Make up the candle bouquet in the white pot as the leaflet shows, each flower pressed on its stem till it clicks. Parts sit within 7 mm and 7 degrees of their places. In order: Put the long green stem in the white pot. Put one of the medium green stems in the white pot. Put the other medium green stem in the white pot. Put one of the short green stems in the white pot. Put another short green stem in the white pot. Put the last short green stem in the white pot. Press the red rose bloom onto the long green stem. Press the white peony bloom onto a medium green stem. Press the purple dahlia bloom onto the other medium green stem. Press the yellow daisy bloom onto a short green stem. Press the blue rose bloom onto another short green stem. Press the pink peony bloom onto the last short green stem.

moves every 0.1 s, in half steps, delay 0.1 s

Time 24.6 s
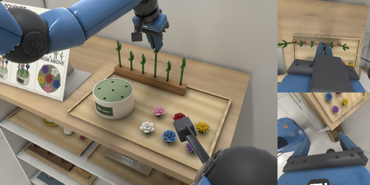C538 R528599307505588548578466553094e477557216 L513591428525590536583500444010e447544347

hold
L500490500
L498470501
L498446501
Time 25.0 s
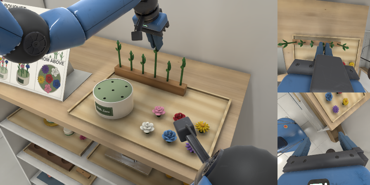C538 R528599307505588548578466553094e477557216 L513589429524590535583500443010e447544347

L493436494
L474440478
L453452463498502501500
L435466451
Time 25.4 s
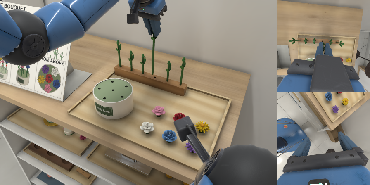C538 R529599307505588548578466553094e477557216 L509577425524590535582500443010e446545347

L426476439
L424482433
L424482433498502501500
L427486436496502501500
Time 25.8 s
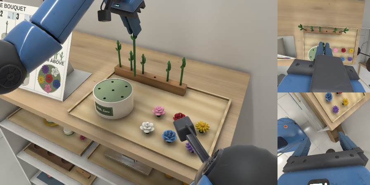C538 R528599307505588548578466553094e477557216 L493571412525590535582499443010e437554338

L433492441
L449496454
L465500467497502499500
L483502483
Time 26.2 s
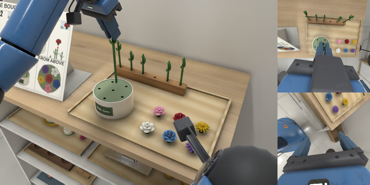C538 R528599307505588548578466553094e477557216 L480569401525591533581499442010e428560329

L494502496498500501500
hold
hold
L499508496
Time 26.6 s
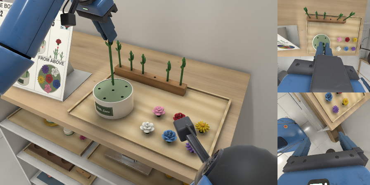C538 R528599307505588548578466553094e477557216 L479569399525591532581498441010e426561327

L498516494499500503500
L498516494
L499514498
L500516500
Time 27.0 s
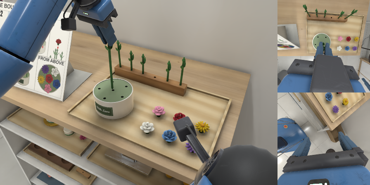C538 R528599307505588548578466553094e477557216 L479572398524592531581499442010e425562326

L500520500
L499532498502500499500
L499542498
L499540496501500497500
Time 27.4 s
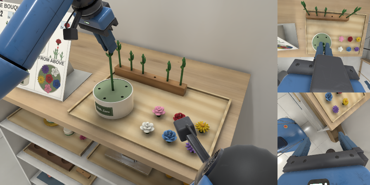C538 R528599307505588548578466553094e477557216 L479578398524592532581499442010e424563323

L499532496
L499516498502500499500
L500506500
hold
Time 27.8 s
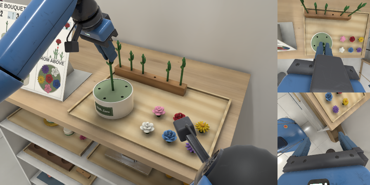C538 R528599307505588548578466553094e477557216 L478584398525591533581499441010e421564320

hold
L498502501500500500510
hold
hold
hold
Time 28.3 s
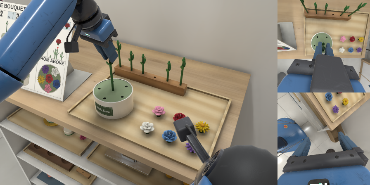C538 R528599307505588548578466553094e477557216 L478584398525591533581498441019e421564320

hold
hold
hold
hold
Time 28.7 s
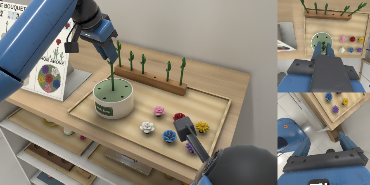C538 R528599307505588548578466553094e477557216 L478584398525591533581499441020e421564320

hold
L496484495
L493468494500498500503
L491452510500494500500
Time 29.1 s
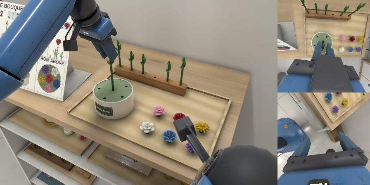C538 R528599307505588548578466553094e477557216 L478582397525591533581499442020e421564320

L489448532500492500505
L494472561501490502500
L501502584503490501500
L505524593502490499500
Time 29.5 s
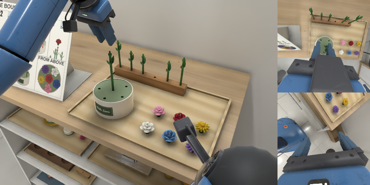C538 R528599307505588548578466553094e477557216 L476574407522591535585499447025e425562327

L504536591500492500503
L501540588502494499500
L499540584502494499500
L500538580503494501500
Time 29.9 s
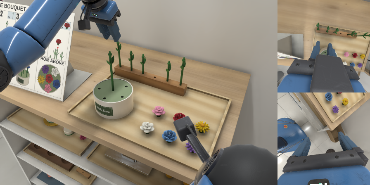C538 R528599307505588548578466553094e476557216 L477582427521591537588499452028e428557338

L501536573503494501500
L501530556502494499500
L500520539502496499503
L501510519
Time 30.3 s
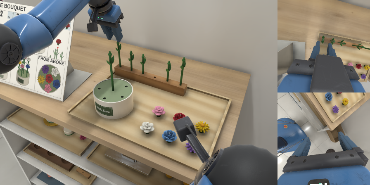C538 R528599307505588548578466553094e476557216 L477590442519591538590500456028e431550348

hold
hold
hold
hold
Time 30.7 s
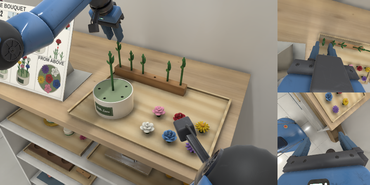C538 R528599307505588548578466553094e477557216 L477590443519590539590500456031e431549350

hold
L501510504
L504520509500500500495
L505526513
L506528515500500500493
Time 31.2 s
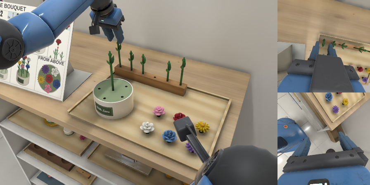C538 R528599307505588548578466553094e477557216 L477593444519590539590500456031e432549350

L505526513
L504522511500500500476
L504514505
L503504501
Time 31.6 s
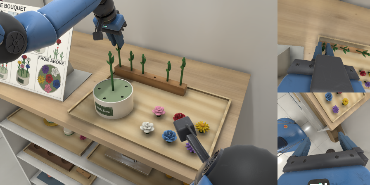C538 R528599307505588548578466553094e477557216 L479599447518591538590500456010e433547353

L500504500
hold
hold
L500486500
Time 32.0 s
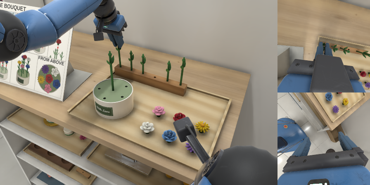C538 R528599307505588548578466553094e477557216 L479599447518590539590500456009e433546353

L500466500
L500446500
L501434497500504500500
L501438491500516500500
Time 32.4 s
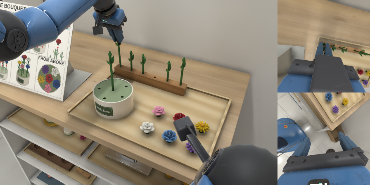C538 R528599307505588548578466553094e477557216 L479592448518590538590500456009e433546353

L500450483500526500500
L500468474503532501500
L501482465501536502500
L499488449500536500500
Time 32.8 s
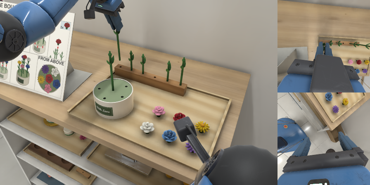C538 R528599307505588548578466553094e477557216 L479581444525590536581501441009e432547353

L497486434500536500500
L497488417501536502500
L496490409501534502500
L494492410500534500500
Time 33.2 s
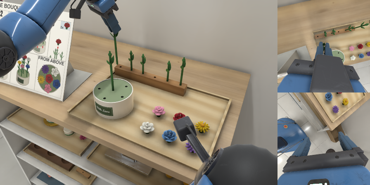C538 R528599307505588548578466553094e477557216 L479578430533590528561502421009e428553345

L496494415498532501500
L497496434498524501500
L497498456500516500500
L497500477500508500500
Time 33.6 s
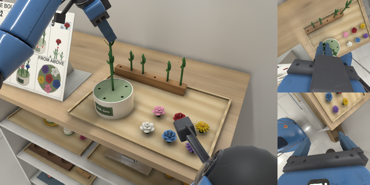C538 R528599307505588548578466553094e477557216 L477576412538590521542503409009e424559335

L500502494
hold
hold
L500508500501500502500
